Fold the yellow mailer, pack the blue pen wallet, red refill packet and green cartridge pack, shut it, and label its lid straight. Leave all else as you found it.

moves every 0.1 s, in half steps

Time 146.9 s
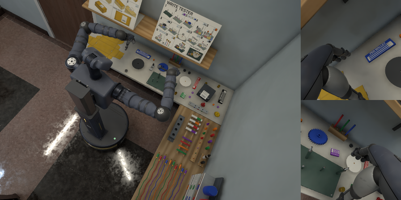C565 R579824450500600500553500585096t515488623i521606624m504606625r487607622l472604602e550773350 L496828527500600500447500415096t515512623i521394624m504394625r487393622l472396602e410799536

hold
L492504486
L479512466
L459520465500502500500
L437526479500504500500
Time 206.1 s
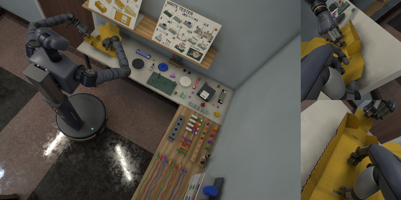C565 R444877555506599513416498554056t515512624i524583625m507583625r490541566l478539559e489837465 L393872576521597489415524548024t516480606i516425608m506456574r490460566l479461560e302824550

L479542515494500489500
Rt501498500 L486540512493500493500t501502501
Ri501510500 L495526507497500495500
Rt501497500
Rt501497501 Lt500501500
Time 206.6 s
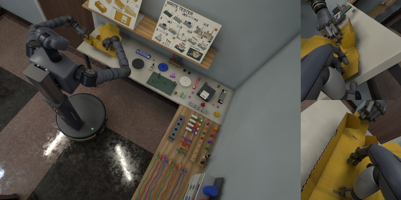C565 R444877555506599513416498554056t515512624i524583626m507583625r490541566l478539559e489837465 L390880577527595485417531547025t516481606i516425608m506456574r490460566l479461560e302829548

L501502504
hold
Rt501496500
Ri501511500 L510504500
L524506492
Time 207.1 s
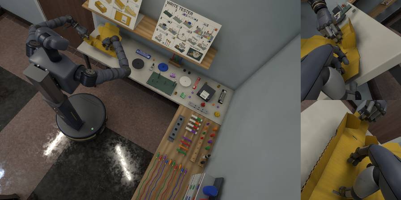C565 R443877555506599513416498554056t515511625i524582626m507583625r490541566l478539559e489837465 L391880577527595485417531547026t516481606i516425608m506456574r490460566l479461560e302829548

L529500487502498498500t500499500i500502500
Rt500496500 L524490490509496495500t500495499i501505498m500500498r500500498l500500499e490492500
L515484496511496494500t500491498i501509497m500500497r500500497l501500497
L510480500509496493500t501487497i502512496m500500497r500500497
Ri501512499 L508480501507498495500t501491498i501507498m500500497r500500497l501499497
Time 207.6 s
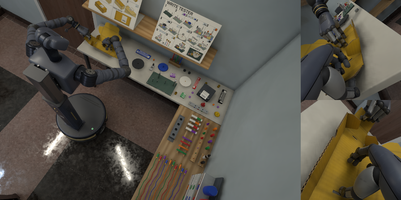C565 R443877555506599513416498554057t515511625i524582626m507583625r490541566l478539559e489837465 L396876575532595494417531546010t517471604i518436604m506456571r490460563l479461557e300828547

L506484503t501492498i501505498m500500497r500500497l501500497
L506486503t501498500i500500501m500500497r500500497l500500498
L504488503500498500500t500497499i500502500m500500497r500500497l500500498
Ri501508500 L504490503t500501500i500499501m500500497r500499497l500500498
Ri501507500 L504490503t500498499i500501499m500500497l500499498
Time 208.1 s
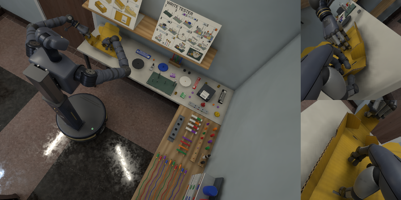C565 R443877555507599513416499554059t515510624i524586625m507583625r490541566l478539559e489837465 L397871574532594495417531546006t517468604i518438604m506456566r490459559l479460553e299826547

Rt501497500 L504492503500500500500t500501500i500499500m500500497r500499497l500499498
Ri501506500 L504494503t500498499i500501500m500500497
L502494502t500501500i500499501m500499497r500499498l500499498
Ri501505501 L502496502500500500500t500498499i500501500r499499499l500499499
L502498502t500501500i500499500m500499499r499499499l500499499
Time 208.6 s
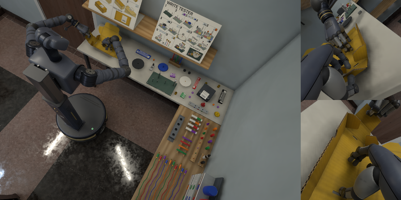C565 R443877555507599513416499554059t515510624i524585625m507583625r490541566l478539559e489837465 L397869574533594496417531546006t517467604i518438604m506455562r490458556l478459551e298825547

Rt501498500i501505501 L501498504t500498499i500501499r499498499
Ri501505500 L501500504500500500500i500502499
Ri501504500 Lt502488496i502512497r500499500
Rt501499500 L501502504t502488496m500500501
Lt501489496i501509498
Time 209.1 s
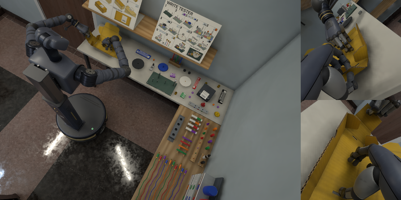C565 R443877555506599513416498554059t515509624i524585625m507583625r490541566l478539559e489837465 L397869574533594496417531547000t518461603i520445603m506455562r490457555l478458550e298825548

Ri501503500 Lt501490496i501508498
Rt501500501i501503501
Lt501489494i502510495
Ri501502501 Lt501488493i502511494l500500501
Li502512494
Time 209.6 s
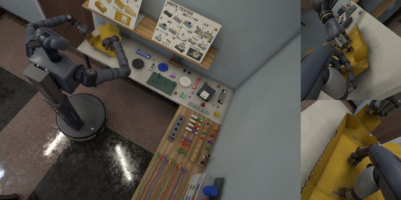C565 R443877555506599513416498554059t515510625i524584626m507583625r490541566l478539559e489837465 L397869574533594496417531547000t518460604i519445605m506455563r490457555l478458550e298825547

Rt501501500 L506496501502500502500
Ri500502500 L515482496507500505500t502487492i502512493
L524470492511498508500
Ri500501500 L529468487510498510500
L533472485509498508500e512474512
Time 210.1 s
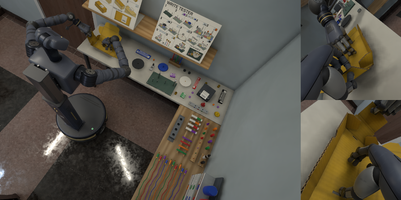C565 R443877555506599513416499554059t515510625i523585625m507583625r490541566l478539559e489837465 L402862571527596504415522548000t518460605i519446607m506455563r490457556l478458551e299821549

Rt501501500i501500500 L537476484508498503500t502485491i503513491e514482511
L538478482506500499500e517490509
Ri501499500 L540484480505500497500e517496507
L542490481503498496500e521496508
Rt501502500i501499501 L542496479503498496500e523498508
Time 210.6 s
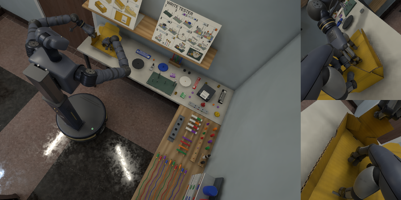C565 R443877555507599513416499554059t515509624i524584625m507583625r490541566l478539559e489837465 L412859566528596509414521548000t518460606i519446607m506455563r490457556l478458551e304819552

Rt501503500i501498501 L542502479
L542506479502500498500
L542508479502500498500
L542508479503500496500i503515489
Rt501505499 L524502490
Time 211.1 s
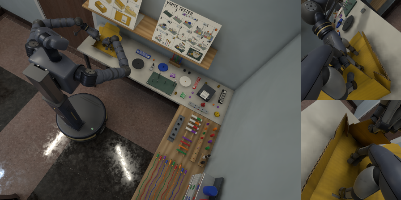C565 R443877556506599513416498554057t515509624i523579625m507583625r490541566l478539559e489837465 L421861561529595512415520548000t517462605i519445609m506455563r490457556l478458551e311820553

R505530495t501505500 L495494507498502500500
L470488521496502501500t502485492i503516487
R503530496i501504501 L454486531496500501500
L454494531494500501500t501493497i501508494e467492492
Ri502504501 L466498523t500501500i500499501
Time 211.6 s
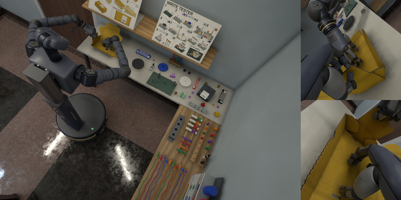C565 R443877555506599513416498554054t515512624i523580625m507583625r490541566l478539559e489837465 L413859565528595509415521548000t517461605i519447608m506455563r490457556l478458551e306819552

Rt501501500i502505500 L475500516496502501500t500502500i500498501
L479502515t500503500i500496500
Rt501500500i502506500 L481508515496500499500t500500499i500499500
Ri502505501 L484510513494500499500t500501500i500498500
R501530496496500497500t501499500 L484510513t500507501i499491500m500501502r500501502l500500501
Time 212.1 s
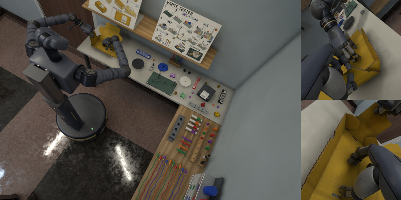C565 R444877555507599513416498555054t515513624i524581625m507583625r490541566l478539559e489837465 L407859569529596505415523548000t517463605i519443609m506455563r490457556l478458551e302819551

Rt501498500i502506501 L485512514496502497500t500509502i499491499m500501506r500502504l501502503
Rt501498501 L485514514494502497500t500507501m500501507r500501504l500501502
Ri502507501 L484512511494500497500t500506500i499496499m500500506r500501504l501502505
Rt501497501i502508501 L484502511497500495500t500508501i499493500m500500505r500500504l501500503
R503530496 L486486512498498489500t499509501i499490500m500500504l501500503
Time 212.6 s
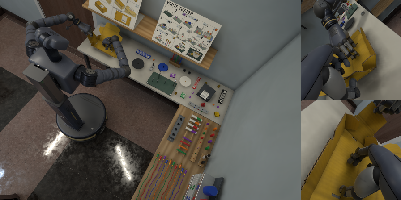C565 R443877555506599513416498555054t515513625i523580626m507583625r490541566l478539559e489837465 L403860571533594502417528547018t517476607i517430608m506456572r490458562l478460556e299821549

Ri502509500 L486468512498498486500r500500502l500500502
Rt501496500 L484458509501496482500t499504499r500500502
Rt501495500i502510500 L488464510502496486500l500500502
L495482505t500501499e490492498
Rt501495500 L501498504498500498500r500501501l501500501e498492502
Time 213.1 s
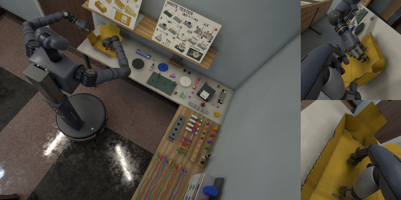C565 R444877555506599513416498555054t515512625i524581625m507583625r490541566l478539559e489837465 L400852573543590504419537546027t516482606i517424608m506456574r490458564l478460559e293820547

Rt501495500i502511500 Le500500500
Rt501494500 Lr500501501l501501501
hold
Rt501494500i502512500 Lt500500501i499499502m500500501
Rt501494500 Lt502504508i500493510m499499512
Lt502513515i502482516m499490532
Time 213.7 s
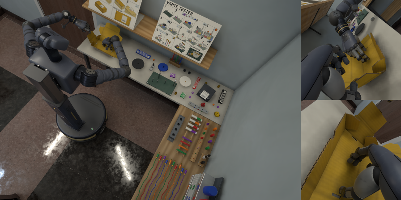C565 R444877555506599513416498555056t515511624i524581625m507583625r490541566l478539559e489837465 L400852573544590503419538545029t517483609i516422612m506457577r490460566l479461560e293820547

Lt498524515i504475513m499461546
Ri503512499 Lt498525508i506480505m501441536
Ri503513499 Lt499516502i504493501m501457518
Lt500506500i504498500m501476502
Ri502509500 Lt499502499m500490499
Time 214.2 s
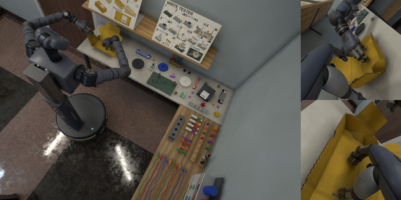C565 R444877555507599512416499555061t515509624i525586625m507583625r490541566l478539559e489837465 L400852573544590503419538545096t516511623i523396625m506401626r490460566l479461560e293820547

Ri501508500 Lm500493499
Rt501498500i501507500 L506500501499500504500t499491501i500509500m500509499
L514498500496498511500t500484502i500511501m500512500
Rt501499500i501506501 L521496497495498517500i500511500m500512500
L523494498495498517500i500510499m500512500
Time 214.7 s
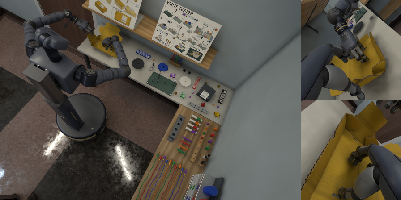C565 R444877555507599513416499555061t515509624i524586625m507583625r490541566l478539559e489837465 L402851572537593502416532544077t515498626i524407626m506407625r490460566l479461560e296818549

R503516494499500496500i501505501 L523496498495498515500t500498498i500510499m500512500
R508494491503500492500t501500500 L525496496496498513500t500498498i500511500m500512500
R516464487507502493500t500491500i501514499m499510500 L528498491498498512500t500492499m500510500
R530428479511506496500t499489500i500512498m499513500 L531498483500498510500t500489500i500505500m500505500
R554430467506510501500i499504499 L537500476501500506500t500489500i500505500m500503500e529488511
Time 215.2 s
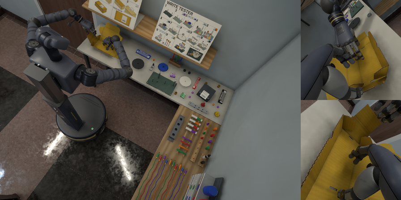C565 R448869553510598517417498556079t515501624i525599625m506591625r490541566l478539559e493834461 L409850570525597500412523541051t515489624i524421625m506423625r490460566l479461560e304815553

R578464458496518510500i499497500 L539502476503500505500t500495500i500505500m500504499l500500499
R593490457487524516500t500499500 L538504480503500505500t500499500i500502500m500501500
R597500456485524518500 L538504478501500504500t500496500i500502500m500502500
R586500460487522518500 L538502478501500504500t501486498i499507499m500506499r500500498l500499498
R567500467491518515500e519484459 L536502478503500505500t500497500i500501500m500501500r500501500l501500500
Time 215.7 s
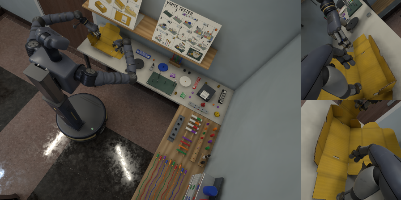C565 R471864541499600508431494572084t515497624i524596625m506596625r490541566l478539559e502831445 L419851563520598502411518542036t515479624i523428625m506428625r490460565l479461559e313814555

R542500479495512507500e513488474 L534504479503500505500t500503500i500497500m500497500r500500501l500500501
R520500491 L534506479501500504500
L529518485501498504500
L520536489501498508500
L514560492502496512500e526508500
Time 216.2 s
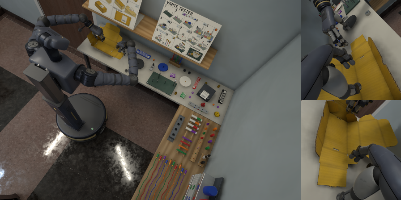C565 R476864538496600506435493576083t515497624i524596625m506596625r490541566l478539559e503829441 L427855559515599503410512542042t515481624i523425625m506425625r490460566l478461560e322814556

L509586497506496515500e527514498
L505588497508496514500e525516498
R498502502500500502500 L502572498508498512500e519516497
L500550498507500507500
R500500500 L498536498
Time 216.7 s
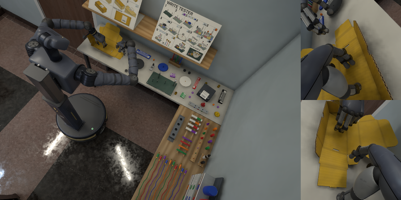C565 R476864538495600505435493576083t515497624i524596625m506596625r490541566l478539559e503829441 L428875558503600509408499540042t515481624i523425625m506425625r490460566l478461560e328818556

L500528500
L500528502
L496532501
L495532503
Li501497502
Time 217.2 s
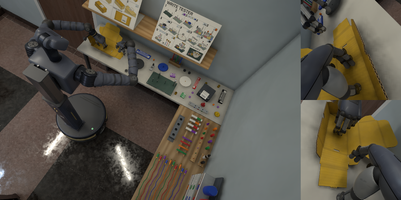C565 R476864537495600506435492576083t515497624i524596625m506596625r490541566l478539559e503829441 L429877558505599510408500539041t515482624i523427624m506425625r490460566l478461560e329819555

Li501496502
Li501495502
Lt500498501i501494502
L493532503501500504500i501493502
R503504507 Lt500498501
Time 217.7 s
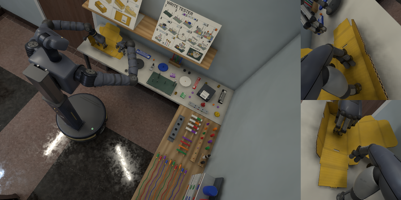C565 R476864537495600506435493576083t515497624i524596625m506596625r490541566l478539559e503829441 L429877558505599510408501539041t515482625i524428625m506425625r490460566l478461560e328820555

R505506507 Lt500498500i501492501
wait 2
Li501492502
Li501491502
Rm500499500
Rt500498500i497503500m499488499
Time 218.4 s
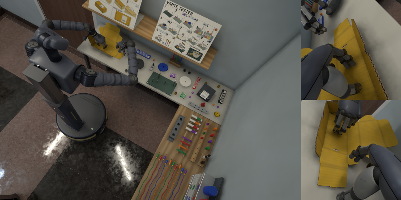C565 R476864538495600506435493576083t515497624i524596625m506596625r490541566l478539559e503829441 L429877558505599510408501539041t515481625i524427625m506425625r490460566l478461560e328820555

Rt500494500i494506500m499461482 Li501490501
R503504505t500492499i493508499m500454464 Li501489501
Rt500493499i494506499m501465458
Rm501486472 Li501489501
Li501489501
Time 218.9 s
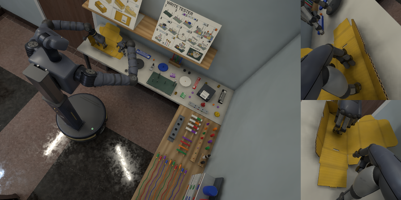C565 R476864538495600506435493576071t515488623i515605624m506544582r490541566l478539559e503829441 L429877558505599510408501539040t515481625i524426625m506425625r490460566l478461560e328820555

Rm500499494 Li501488501
Rm500500495 Lt499500499
R505506509495504503500
R509512520488512508500 Lt499501500
R511516528482518513500
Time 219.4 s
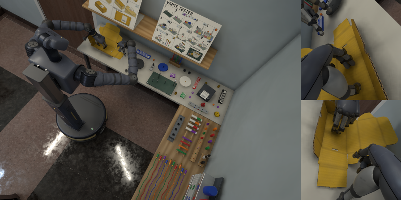C565 R477865539493600502438494579071t515488623i515604624m506543574r490541566l478539559e502830444 L429877558505599509408501539041t515481624i523426625m506425625r490460566l478461560e328820555

R513518533479522517500 Li502487502
R514520535479522519500 Lt500501501
R514522535479522519500
R515520533479524519500 Li502486501
R515520533479524519500
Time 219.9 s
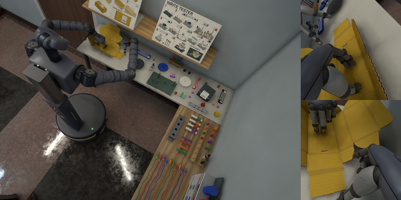C565 R479869546476596487455501589071t515488623i515604624m506543574r490541566l478539559e498830455 L429877558505599510408501539040t515481624i524426625m506425625r490460566l478461560e328820555

R507526530479518517500
R496534522482508513500 Li501486501
R490530509488494508500 Lt499502500i501485501
R490516496497482504500
R496502487506474501500 Lt499503500
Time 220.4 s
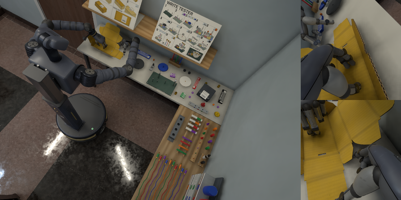C565 R477875549464590474458510590071t515488623i515604624m506543574r490541566l478539559e493831464 L429877558505599510408501539040t515480624i524426625m506425625r490460566l478461560e328820555

R503490484510472500500
R500486486512472498500
R491486490519476495500i501501500 Li502484501
R481490495524480492500 Lt500503500
R469494501524482488500i501502499
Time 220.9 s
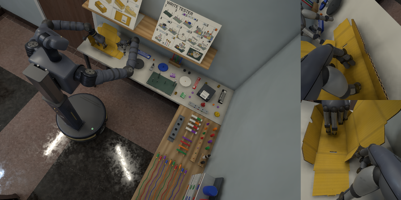C565 R475871546474595481438499578071t515488623i514604624m506543574r490541566l478539559e495832460 L429877558505599509408501539040t515481624i524426625m506425625r490460566l478461560e328820555

R462498510525484484500i502503499e507506481 Lt499504500
R456508519526486480500e504504487 Li501483501
R461516526521490481500i502505498
R475522530516496487500i501506498 Lt500502501
R493516519512500492500 Li502483501
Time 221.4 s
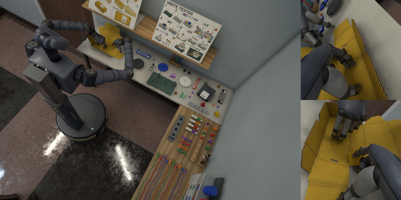C565 R465873551492600500429494571072t515488623i516606623m506543574r490541566l478539559e495834458 L429877558506599509408502540043t514483624i523426625m506425625r490460566l478461560e328820555

R514498492i500503499 Li502483501
R529488462503500496500 Lt500502501
R535494437506498491500i499500500 Lt500502500
R532502420510496488500i499498501
R524510405515494486500i499497501 Li502483500
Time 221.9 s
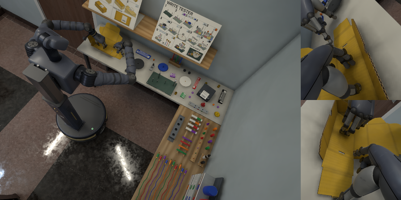C565 R471871538500600508428494569073t515488623i516608623m506543574r490541566l478539559e501833443 L429877558505599510408501540042t515482625i524425625m506425625r490460566l478461560e328820555

R507518400517494485500 Lt501501500
R486526404517492483500
R463528431517492485500 Li501483501
R446524471512494490500
R459512505505494497500
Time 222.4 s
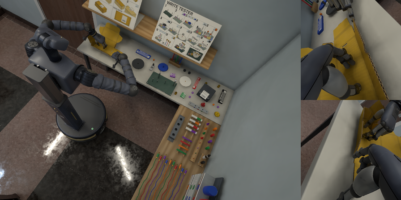C565 R466876517514596524423495564069t515488623i514600625m506543574r490541566l478539559e504831418 L429877558505599510408501540042t515482624i524425625m506425625r490460566l478461560e328820555

R489494529499492504500i501507498
R509482542497488508500i501514496 Lt501500500
R513478553494484511500i501518495
R502482557492482513500i502521494 Li502481501
R490490559492482513500i502519493 Lt501499500
